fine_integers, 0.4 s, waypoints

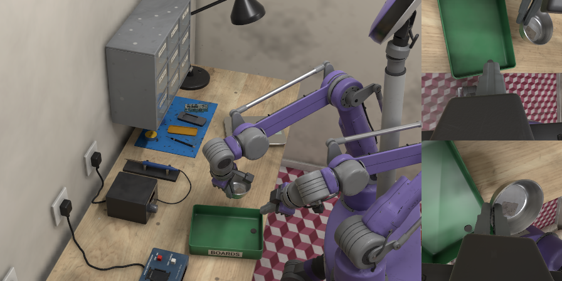R 337 92 108, -12 -35 -93, -28 -88 37, 4. L 218 192 171, 49 -32 -81, 8 -91 41, 0. Camera 124 1347 1367, 17 -75 -64, -97 -25 4
33690,9183,10846,27305,-4238,-896,363,21781,19221,17102,26616,2511,6675,0

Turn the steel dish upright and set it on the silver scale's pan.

33801,-5437,10536,27494,-716,-229,18,21726,19222,17131,26618,2597,6511,0
